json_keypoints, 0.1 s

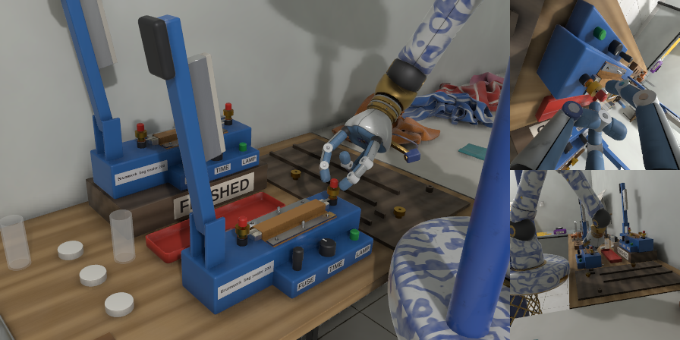R 281 242 111, -50 58 -64, -42 49 77, 34, tips 0 29 103, 21 12 150, -19 11 149. Base. Camera -540 471 528, 90 -8 -43, -8 -100 3
{"arm": {"points": [341.1, 172.9, 188.6, 291.9, 228.9, 90.8, 269.3, 255.1, 132.0], "thumb": [0.0, 28.6, 102.7], "index": [21.2, 12.5, 149.6], "middle": [-18.5, 10.7, 149.2]}, "base": [0.0, 0.0, 0.000]}

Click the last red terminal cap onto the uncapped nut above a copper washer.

{"arm": {"points": [341.1, 172.8, 188.5, 292.7, 228.0, 89.4, 268.5, 255.9, 133.3], "thumb": [0.0, 28.6, 101.7], "index": [24.2, 13.5, 148.7], "middle": [-21.5, 11.7, 148.2]}, "base": [0.0, 0.2, 0.000]}
